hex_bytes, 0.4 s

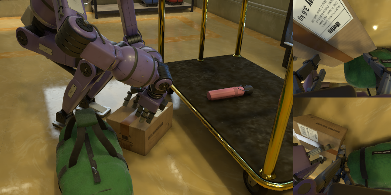R -18 632 1005, -28 89 36, -45 22 -87, 0. L -63 703 1143, -47 87 -15, 45 8 -89, 128. Camera 878, 0 47 88, 100 1 0

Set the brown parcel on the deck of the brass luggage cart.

74F85E86C8567EA81EFF59777475F97B17F57D7000
